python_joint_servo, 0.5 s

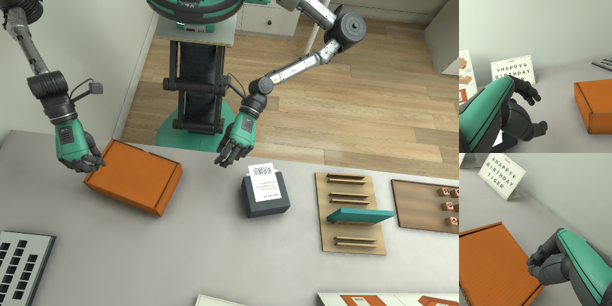R joints 79 56 -77 98 71 -49 34, 585 -173 1001, 4 22 -97, 96 25 9, 0, tips 14 40 124, 22 48 125, 4 49 125, -13 51 122, -28 53 109. L joints 42 67 -57 125 10 -38 94, 516 143 982, 40 -47 -79, -91 -11 -39, 38, tips 15 -21 125, 23 -74 126, 6 -74 125, -10 -40 66, -21 -39 59. Torso joints 297. Base. Camera 864 160 1689, -45 1 -89, -9 99 6
right.servo_j([1.377, 0.983, -1.346, 1.707, 1.232, -0.849, 0.589])
right.gripper.move(0.000)
right.move_thumb(0.014, 0.040, 0.124)
right.move_index(0.022, 0.048, 0.125)
right.move_middle(0.004, 0.049, 0.125)
right.move_ring(-0.013, 0.051, 0.122)
right.move_little(-0.028, 0.053, 0.109)
left.servo_j([0.725, 1.169, -0.999, 2.185, 0.173, -0.668, 1.641])
left.gripper.move(0.038)
left.move_thumb(0.015, -0.021, 0.125)
left.move_index(0.023, -0.074, 0.126)
left.move_middle(0.006, -0.074, 0.125)
left.move_ring(-0.010, -0.040, 0.066)
left.move_little(-0.021, -0.039, 0.059)
torso.move(0.297)
base.move(0.000, 0.000, 0.000)

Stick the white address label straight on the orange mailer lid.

right.servo_j([1.375, 0.982, -1.346, 1.707, 1.230, -0.846, 0.589])
right.move_thumb(0.014, 0.044, 0.123)
right.move_index(0.021, 0.050, 0.125)
left.servo_j([0.289, 1.394, -0.836, 2.283, -0.691, -0.815, 2.278])
left.gripper.move(0.020)
left.move_thumb(0.015, -0.024, 0.124)
left.move_index(0.024, -0.070, 0.125)
left.move_middle(0.006, -0.070, 0.126)
left.move_ring(-0.010, -0.040, 0.067)
left.move_little(-0.021, -0.039, 0.060)
